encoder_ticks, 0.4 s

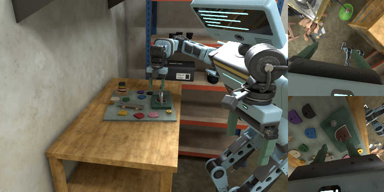R joints 141 70 -102 123 -82 91 -3, 425 -330 104, 1 0 -100, -82 57 0, 58. L joints 14 116 33 106 118 -95 29, 429 418 243, 0 0 -100, 0 -100 0, 110. Torso joints 331. Base. Camera 786 801 575, -23 -89 -40, -97 25 0
3648,2846,887,3446,1115,3081,2010,58,2212,3370,2429,3258,3388,966,2382,110,331,0,0,2048

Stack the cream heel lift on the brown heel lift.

3646,2793,875,3296,1116,3079,2357,58,2216,3371,2431,3256,3391,961,2381,110,329,0,0,2048
